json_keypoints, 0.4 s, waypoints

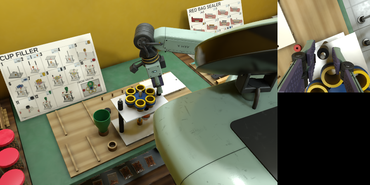R 585 -36 204, -3 -28 -96, -97 26 -5, 29. Base. Camera -91 338 864, 68 -29 -67, -38 -93 2
{"arm": {"points": [587.9, -3.1, 319.1, 608.2, -42.8, 205.0, 561.2, -30.2, 202.7]}, "base": [0.0, 0.0, 0.000]}

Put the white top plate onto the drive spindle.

{"arm": {"points": [592.2, -5.8, 372.1, 624.9, -49.0, 258.2, 550.6, -26.2, 254.8]}}
